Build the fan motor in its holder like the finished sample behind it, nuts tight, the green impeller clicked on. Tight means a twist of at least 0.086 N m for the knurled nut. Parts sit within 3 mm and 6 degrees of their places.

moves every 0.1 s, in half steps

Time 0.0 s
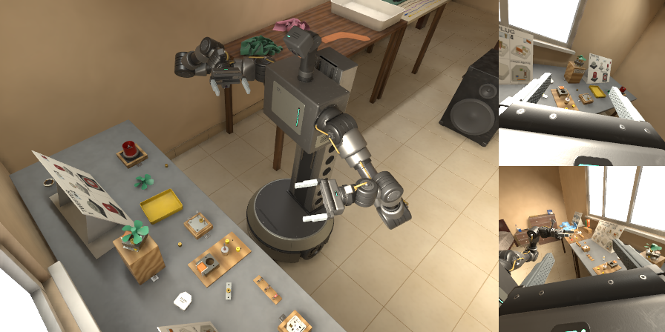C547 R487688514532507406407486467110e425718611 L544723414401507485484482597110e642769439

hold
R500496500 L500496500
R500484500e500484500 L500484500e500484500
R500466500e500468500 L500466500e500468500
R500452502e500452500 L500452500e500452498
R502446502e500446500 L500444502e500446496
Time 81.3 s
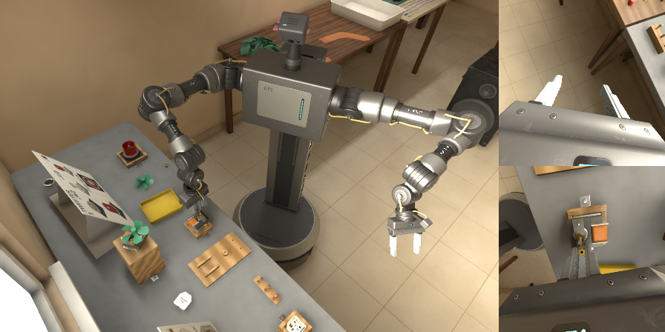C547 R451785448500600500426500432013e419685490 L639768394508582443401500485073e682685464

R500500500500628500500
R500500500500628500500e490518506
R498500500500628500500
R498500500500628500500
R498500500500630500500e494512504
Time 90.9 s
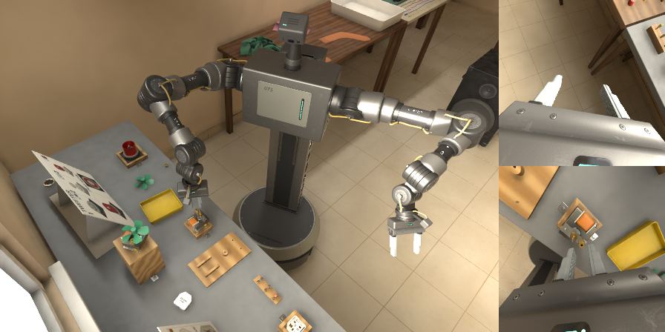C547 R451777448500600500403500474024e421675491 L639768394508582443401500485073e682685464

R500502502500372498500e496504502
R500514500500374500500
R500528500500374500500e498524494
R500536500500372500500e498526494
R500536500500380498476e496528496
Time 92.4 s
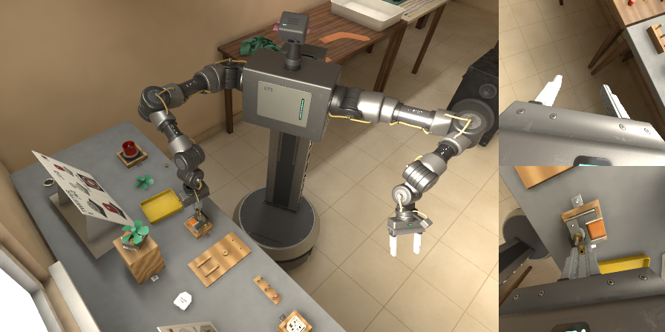C547 R451784448500600500413500450013e418686490 L639768394508582443401500485073e682685464

R500500500500628500500
R500502500500628500500
R498500500500630500500e494520504
R498500500500628500500e494512504
R498502500500628502500e502500498
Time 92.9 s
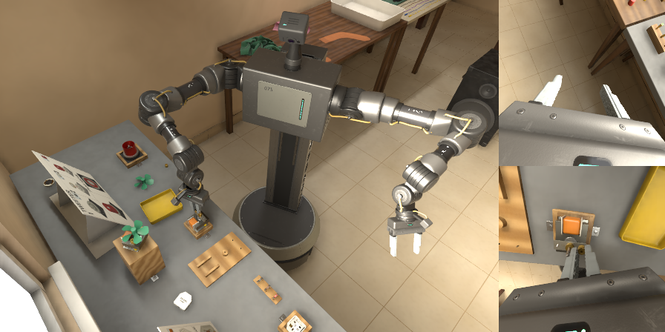C547 R451785448500600500416500555013e416691492 L639768394508582443401500485073e682685464

R498502500500628502500
R498502500500628502500e502498498
R498500500500628500500e500498500
R498500500500628500500e500500500
R498502500500630500500e500498500
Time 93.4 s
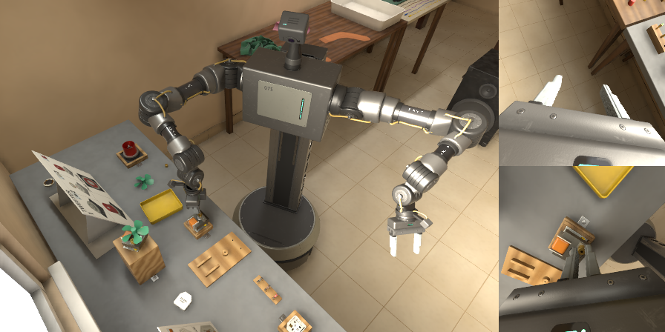C547 R451785448500600500511500599013e416691491 L639768394508582443401500485073e682685464

R498502500500630500500
R498500500500628500500e504498498
R498500500500630500500e500496500
R498502502500628500500
R498500502500628500500e500496500
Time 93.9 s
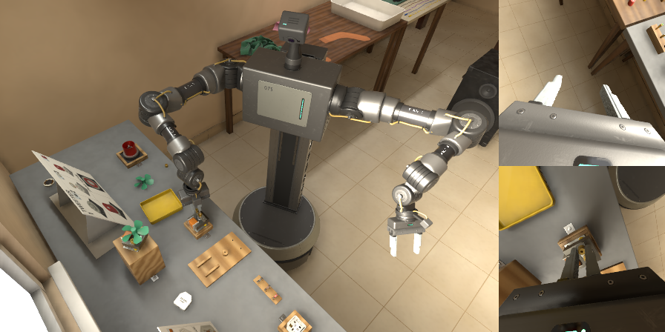C547 R451785448500600500589500545013e416692492 L639768394508582443401500485073e682685464

R498500502500620500511
R498500502500580500500
R500500500500534500500
R500500500
hold
hold
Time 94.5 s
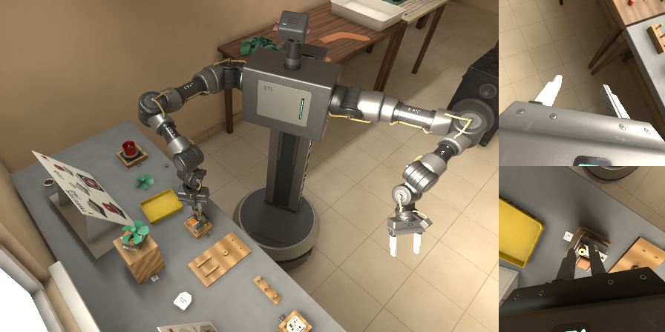C547 R451785448500600500599500489024e416692492 L639768394508582443401500486073e682685464

R500484500500450500500e506472498
R500468500500400500500
R500458500500374500500
R502464502500372500500
R500480500500372500500e510462498
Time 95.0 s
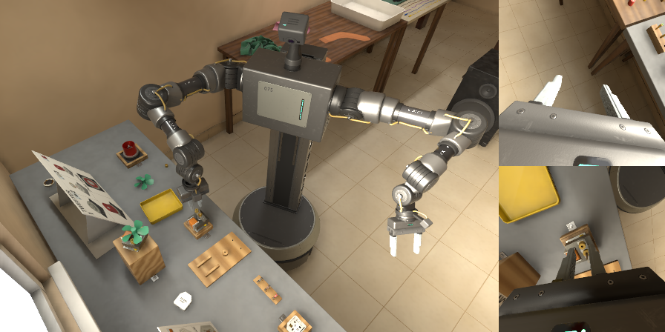C547 R451778448500600499580500560024e417684492 L639768394508582443401500485073e682685464

R500494500502372500500
R500498500500372500500
R500500500500372500500
R500498500500372500500e512474496
R500500500500372500500
